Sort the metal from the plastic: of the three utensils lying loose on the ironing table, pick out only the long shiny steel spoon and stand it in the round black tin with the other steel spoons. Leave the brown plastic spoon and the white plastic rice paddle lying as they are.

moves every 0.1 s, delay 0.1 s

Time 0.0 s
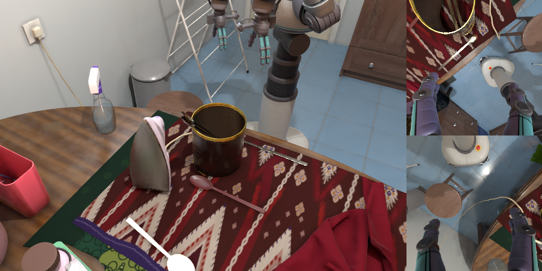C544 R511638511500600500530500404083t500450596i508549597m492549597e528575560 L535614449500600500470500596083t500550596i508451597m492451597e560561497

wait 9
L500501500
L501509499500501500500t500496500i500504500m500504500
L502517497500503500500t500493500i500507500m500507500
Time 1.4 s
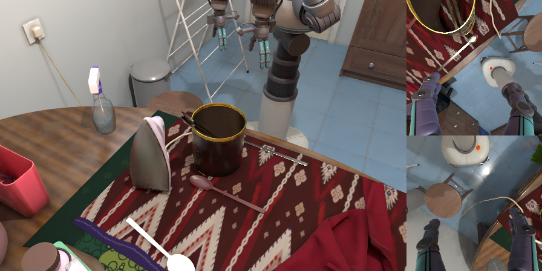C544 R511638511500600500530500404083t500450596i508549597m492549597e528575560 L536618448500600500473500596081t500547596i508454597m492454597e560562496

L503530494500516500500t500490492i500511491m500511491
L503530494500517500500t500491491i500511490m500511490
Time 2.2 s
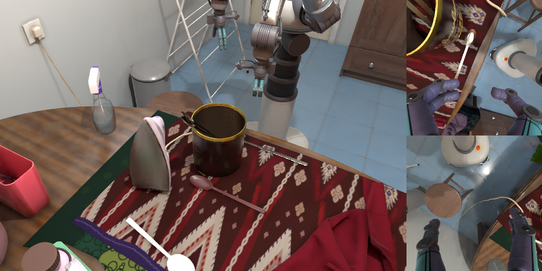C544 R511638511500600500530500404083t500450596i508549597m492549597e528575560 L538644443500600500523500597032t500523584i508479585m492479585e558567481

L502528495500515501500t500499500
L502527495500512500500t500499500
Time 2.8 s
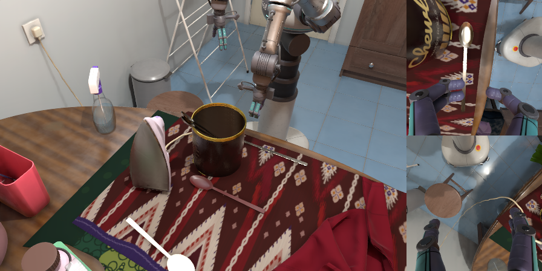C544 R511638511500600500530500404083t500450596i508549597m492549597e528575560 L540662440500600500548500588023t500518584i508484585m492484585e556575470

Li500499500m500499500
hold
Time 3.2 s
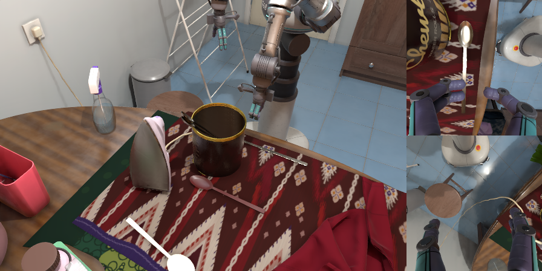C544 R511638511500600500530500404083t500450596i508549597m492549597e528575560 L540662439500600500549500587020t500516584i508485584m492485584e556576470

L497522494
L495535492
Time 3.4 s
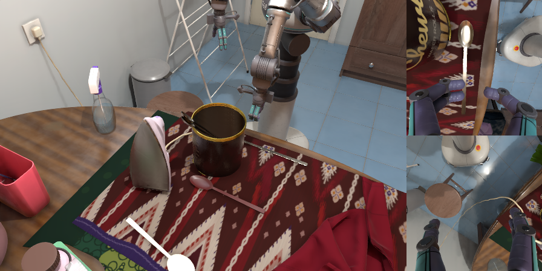C544 R511638511500600500530500404083t500450596i508549597m492549597e528575560 L539665439500600500549500587020t500516584i508484584m492484584e556578469

L494545490
L495542492
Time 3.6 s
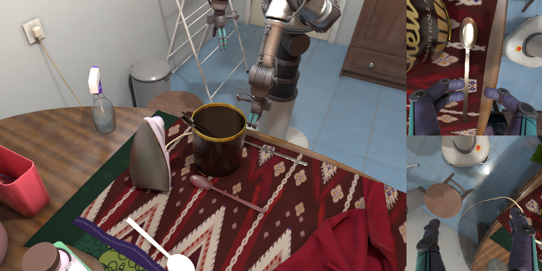C544 R511638511500600500530500404083t500450596i508549597m492549597e528575560 L538672437500600500549500587021t500516584i508484584m492484584e554584466

L497534495
L499525497
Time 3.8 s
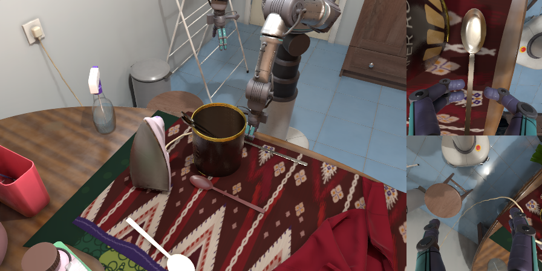C544 R511638511500600500530500404083t500450596i508549597m492549597e528575560 L537682435500600500549500587021t500516584i508484584m492484584e552592462

L500517499
L500511500
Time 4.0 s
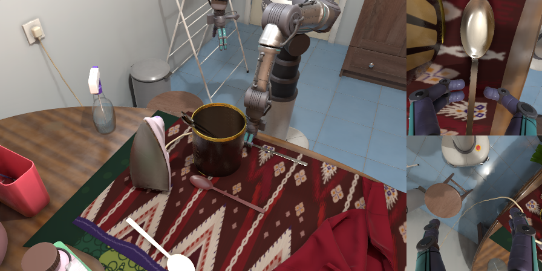C544 R511638511500600500530500404083t500450596i508549597m492549597e528575560 L537688434500600500549500587021t500516584i508484584m492484584e551598461

L500507500
hold
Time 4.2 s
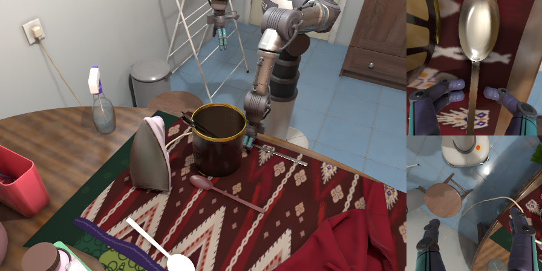C544 R511638511500600500530500404083t500450596i508549597m492549597e528575560 L537690434500600500549500587021t500516584i508484584m492484584e551600460

L500501500
hold
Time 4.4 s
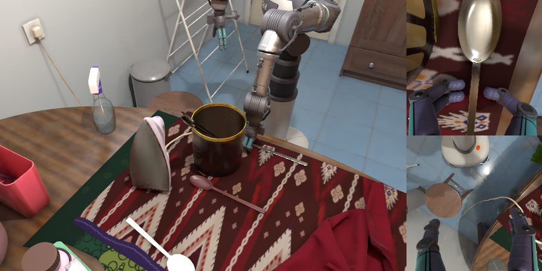C544 R511638511500600500530500404083t500450596i508549597m492549597e528575560 L537691434500600500549500587020t500516583i508485584m492485584e551601460

Li500499501m500499501
Lt500499501i500501501m500501501
L500502501t500496501i500504501m500504501
hold
Lt500496501i500504501m500504501
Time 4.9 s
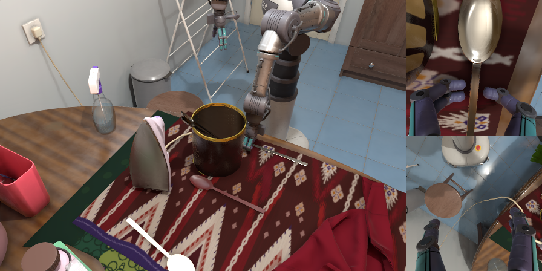C544 R511638511500600500530500404083t500450596i508549597m492549597e528575560 L537691434500600500549500587017t500515584i508486584m492486584e551601460

L500503500i500504501m500504501
Lt500497500i500505500m500504500
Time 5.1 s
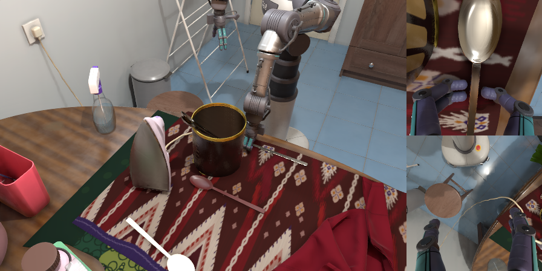C544 R511638511500600500530500404083t500450596i508549597m492549597e528575560 L537691434500600500549500587014t500513584i508487584m492487584e551601460

Lt500502500m500504500
Li500500501m500505500
Lt500501500i500500501m500500501
Lt500495498i500503499m500503499
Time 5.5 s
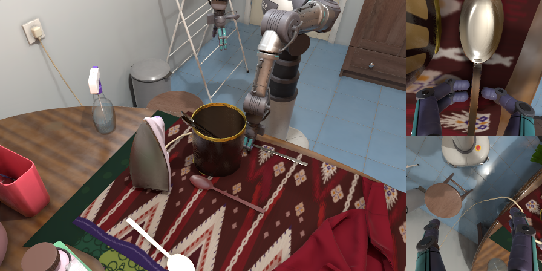C544 R511638511500600500530500404083t500450596i508549597m492549597e528575560 L536691434500600500549501587013t500514583i508490584m492489584e551601460

Lt500491496i500506497m500506497
Lt500489494i500508496m500509496
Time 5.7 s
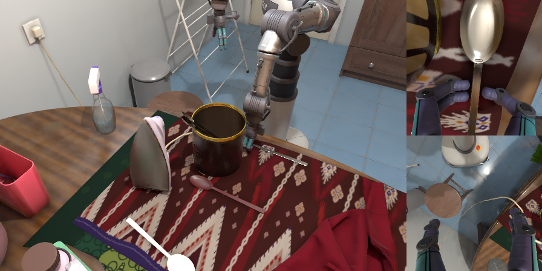C544 R511638511500600500530500404083t500450596i508549597m492549597e528575560 L536691434500600500549501587013t500514583i508490584m492489584e551601460

L501501501i500508497
Lt500493497
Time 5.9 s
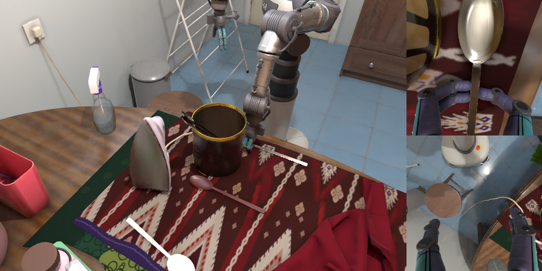C544 R511638511500600500530500404083t500450596i508549597m492549597e528575560 L536691434500600500549500587005t500508581i508492582m492492582e551601460

Li500507498m500507498
Lt500493497
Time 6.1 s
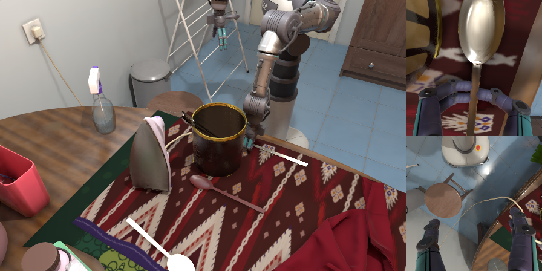C544 R511638511500600500530500404083t500450596i508549597m492549597e528575560 L536691434500600500549500587004t500508581i508492582m492492582e551601460

Li500508497m500508497
L501500501t500492496
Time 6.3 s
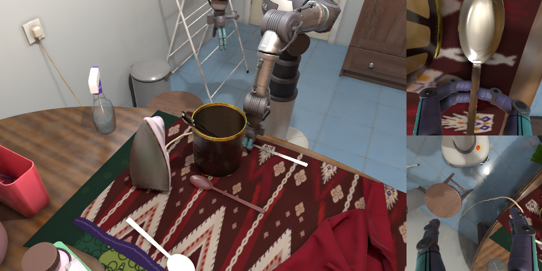C544 R511638511500600500530500404083t500450596i508549597m492549597e528575560 L536691434500600500549500587004t500508581i508492583m492492583e551601460

L501497501
L501492501
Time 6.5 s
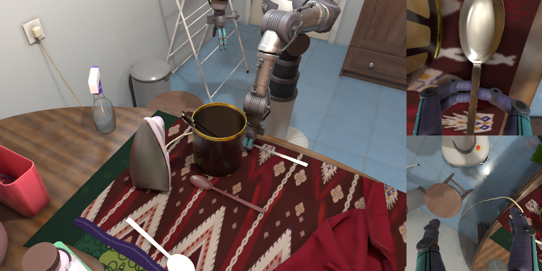C544 R511638511500600500530500404083t500450596i508549597m492549597e528575560 L537691434500600500549500587004t500508582i508493583m492492583e551601460

L500485501
L500480501
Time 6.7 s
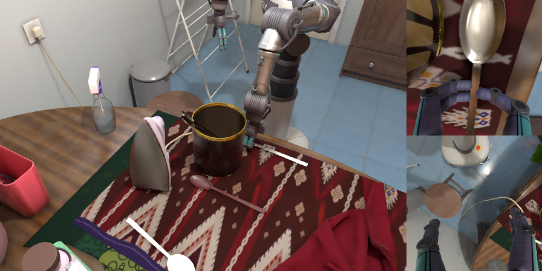C544 R511638511500600500530500404083t500450596i508549597m492549597e528575560 L537689434500600500549500587004t500508582i508493584m492492584e551600460

L500476500500499500500
L500475500
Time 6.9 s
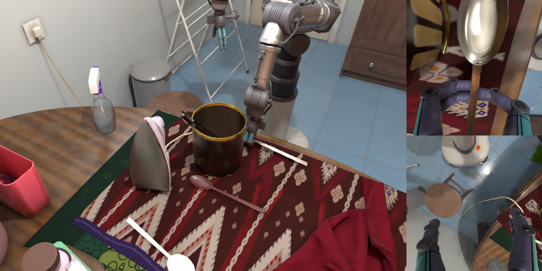C544 R511638511500600500530500404083t500450596i508549597m492549597e528575560 L537684435500600500548500587004t500508582i508493584m492492584e552596461

L500484500
L501494500
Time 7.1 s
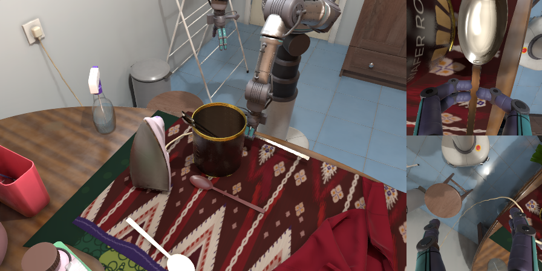C544 R511638511500600500530500404083t500450596i508549597m492549597e528575560 L536679434500600500548500588004t500508582i508493584m492492584e552591462

hold
hold
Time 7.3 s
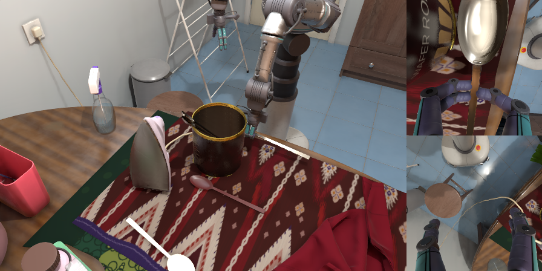C544 R511638511500600500530500404083t500450596i508549597m492549597e528575560 L537679434500600500548500588004t500508582i508493584m492492584e552590463

L502492502
L505483503
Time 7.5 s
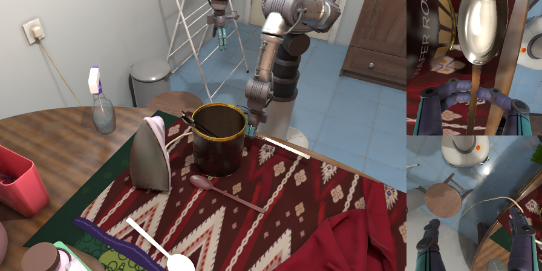C544 R511638511500600500530500404083t500450596i508549597m492549597e528575560 L537678435500600500548500588004t500508582i508493584m492492584e552590463

L506473504
L506464504
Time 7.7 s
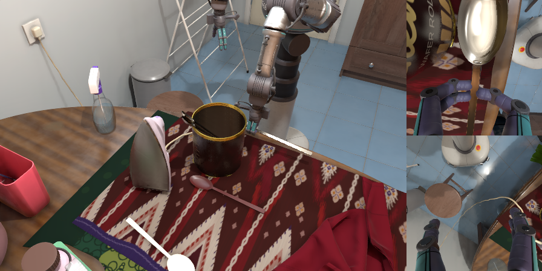C544 R511638511500600500530500404083t500450596i508549597m492549597e528575560 L538674435500600500548500588004t500508582i508493584m492492584e554587464

L505455502500496500500e507469519
L502449500500491500500
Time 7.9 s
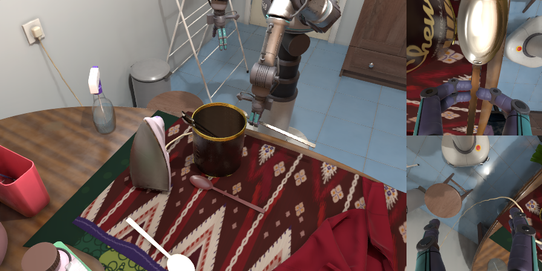C544 R511638511500600500530500404083t500450596i508549597m492549597e528575560 L539665436500600500547500588004t500508582i508493584m492492584e556581466

L498451498500484501500
L496457495501479502500
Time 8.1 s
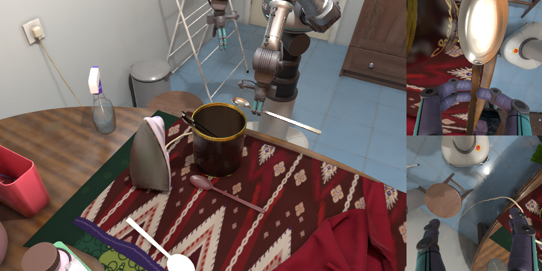C544 R511638511500600500530500404083t500450596i508549597m492549597e528575560 L539654436499600500539501592004t500508582i508493584m492492584e557574471

L495462494501478506500
L494466494500478509500
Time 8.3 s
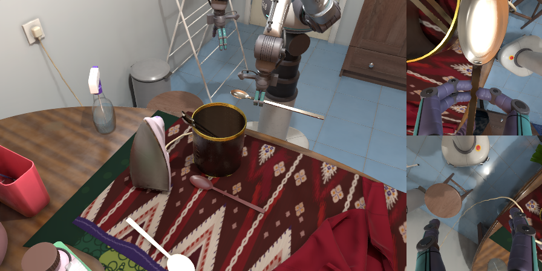C544 R511638511500600500530500404083t500450596i508549597m492549597e528575560 L538645434497600500523500597004t500508582i508493584m492492584e558570475

L493470493499479512500
L492472493498481514500
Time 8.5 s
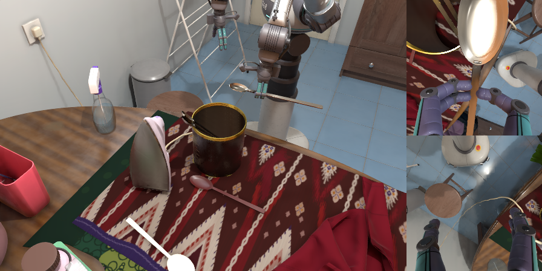C544 R511638511500600500530500404083t500450596i508549597m492549597e528575560 L537637433489599499507502600004t500508582i508493584m492492584e561567477

L492472492496481515500
L491473491495481514500
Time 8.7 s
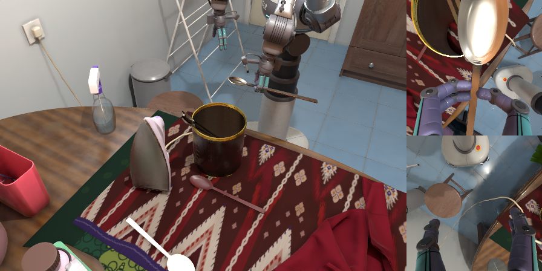C544 R511638511500600500530500404083t500450596i508549597m492549597e528575560 L535631431478597495492504600004t500508582i508493584m492492584e564564478

L490474491494481514500
L488475490493481514500
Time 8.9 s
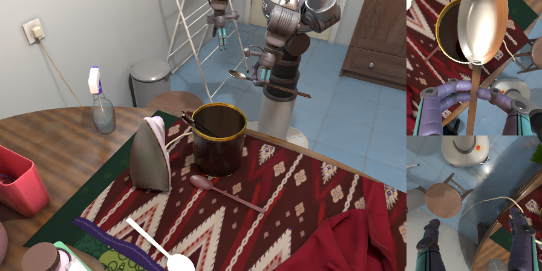C544 R511638511500600500530500404083t500450596i508549597m492549597e528575560 L532625429469594487477506597004t500508582i508493584m492492584e566562480

L487476489492481513500
L487478488491482512500
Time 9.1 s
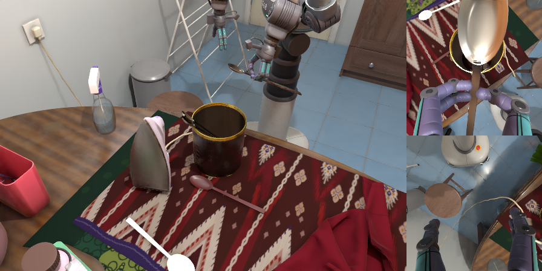C544 R511638511500600500530500404083t500450596i508549597m492549597e528575560 L529620427462590477462508592004t500508582i508493584m492492584e567560483

L485479488490482511500
L484480487489481511500
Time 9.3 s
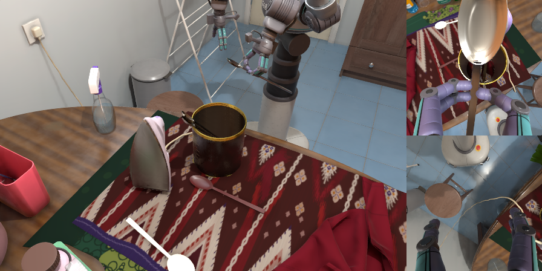C544 R511638511500600500530500404083t500450596i508549597m492549597e528575560 L526615424458584465449510585004t500508582i508493584m492492584e567560485

L483481485488481510500
L482482484487481509500
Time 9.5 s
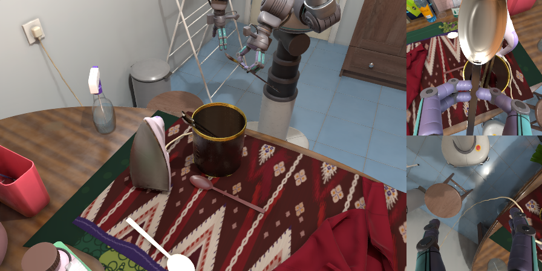C544 R511638511500600500530500404083t500450596i508549597m492549597e528575560 L523611421457577452436512576004t500508582i508493584m492492584e564560489

L481485483486481508500
L480486482486482507500
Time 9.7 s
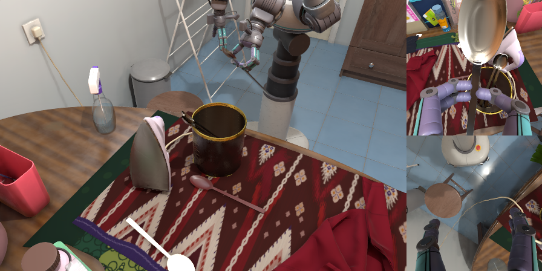C544 R511638511500600500530500404083t500450596i508549597m492549597e528575560 L519607417461569439425514564004t500508582i508493584m492492584e559563492

L477488479487485506500
L475490478489488505500
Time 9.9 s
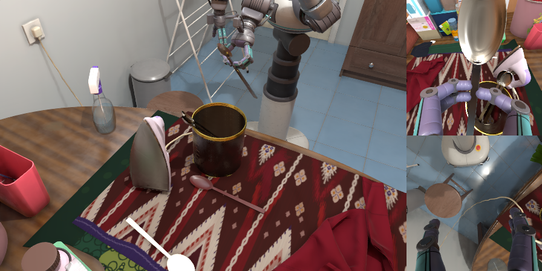C544 R511638511500600500530500404083t500450596i508549597m492549597e528575560 L514604412466560427416516552004t500508582i508493584m492492584e552568494

L478493481493492503500
L484496485496496501500
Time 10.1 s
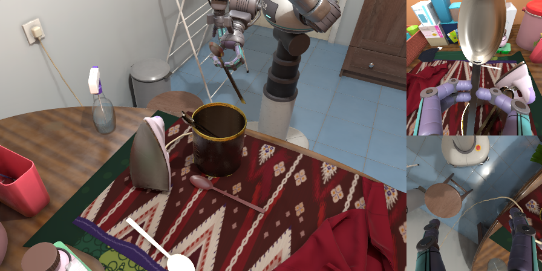C544 R511638511500600500530500404083t500450596i508549597m492549597e528575560 L508602408470553421412517544004t500508582i508493584m492492584e545576493

L492498492
L498499497
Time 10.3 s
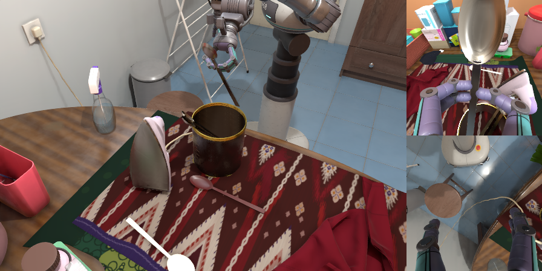C544 R511638511500600500530500404083t500450596i508549597m492549597e528575560 L505601405472551419411518542004t500508582i508493584m492492584e543581490

L500499500
hold
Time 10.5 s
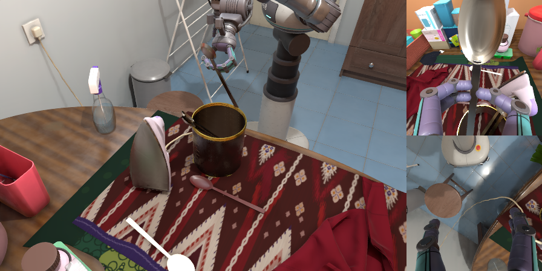C544 R511638511500600500530500404083t500450596i508549597m492549597e528575560 L505601404472551419411518542004t500508582i508493584m492492584e543582489

L500501500
L500508499
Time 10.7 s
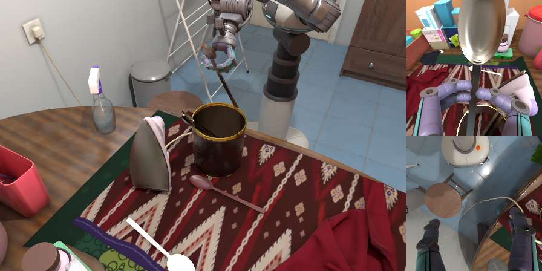C544 R511638511500600500530500404083t500450596i508549597m492549597e528575560 L505601404472551419411518542004t500508582i508493584m492492584e543582489

L500517498499501501500
L500528499497501502500
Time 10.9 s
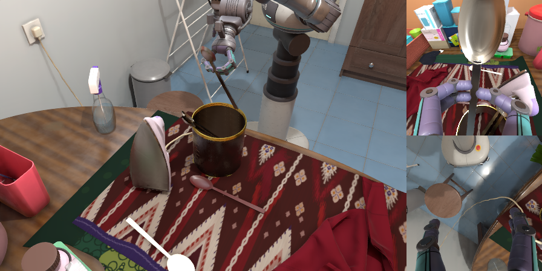C544 R511638511500600500530500404083t500450596i508549597m492549597e528575560 L505604404471551419411517542004t500508582i508493584m492492584e542582489

L500537500495501502500
L501542501494501502500
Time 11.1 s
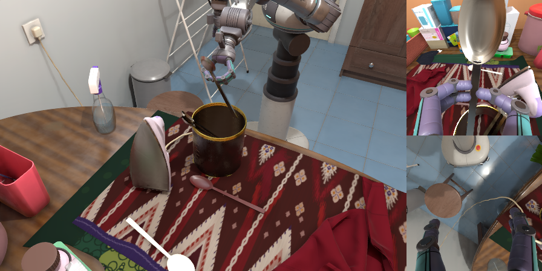C544 R511638511500600500530500404083t500450596i508549597m492549597e528575560 L505611404470548418411517542004t500508582i508493584m492492584e542583489

L502544502494501502500
L501545501
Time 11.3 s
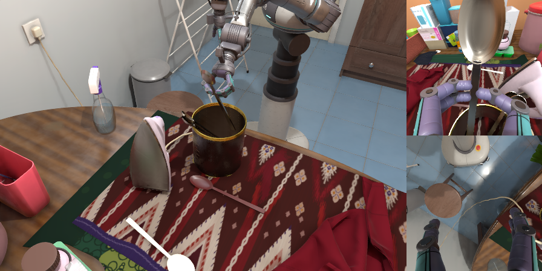C544 R511638511500600500530500404083t500450596i508549597m492549597e528575560 L505620404469544416411518542004t500508582i508493584m492492584e541584488

L499543498499500501500
L499538497
